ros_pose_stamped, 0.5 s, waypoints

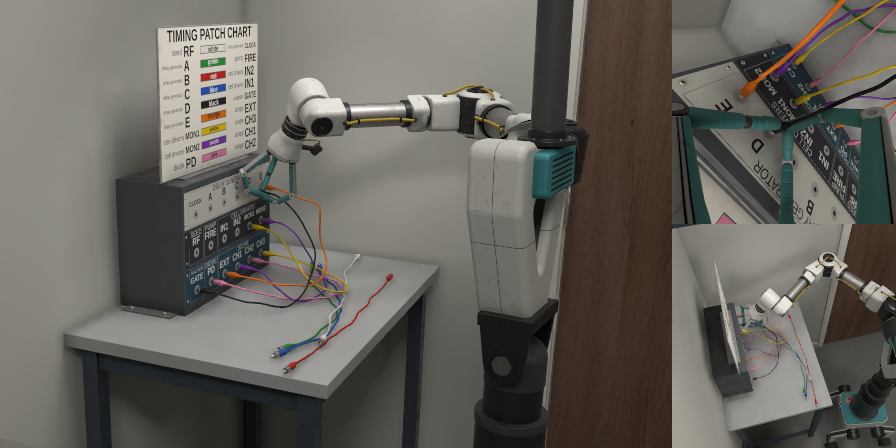R 744 -295 184, 52 -3 -86, -44 84 -30, 5, tips 0 -10 164, 5 7 165, -4 7 166. Base. Camera -415 1269 656, 50 -83 -26, -85 -52 2
pose: {position: {x: 0.7441, y: -0.2954, z: 0.1844}, orientation: {x: -0.265, y: 0.926, z: -0.091, w: 0.252}}
gripper: {position: 0.0055}
thumb: {thumb_x: 0.0000, thumb_y: -0.0104, thumb_z: 0.1642}
index: {index_x: 0.0051, index_y: 0.0071, index_z: 0.1654}
middle: {middle_x: -0.0036, middle_y: 0.0075, middle_z: 0.1657}
base: {forward: 0.0000, left: 0.0000, turn_left: 0.000}

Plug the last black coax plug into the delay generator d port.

pose: {position: {x: 0.7568, y: -0.2894, z: 0.1863}, orientation: {x: -0.268, y: 0.925, z: -0.090, w: 0.253}}
gripper: {position: 0.0187}
thumb: {thumb_x: 0.0000, thumb_y: 0.0106, thumb_z: 0.1511}
index: {index_x: -0.0156, index_y: -0.0095, index_z: 0.1480}
middle: {middle_x: 0.0161, middle_y: -0.0094, middle_z: 0.1473}
base: {forward: 0.0000, left: -0.0001, turn_left: 0.000}
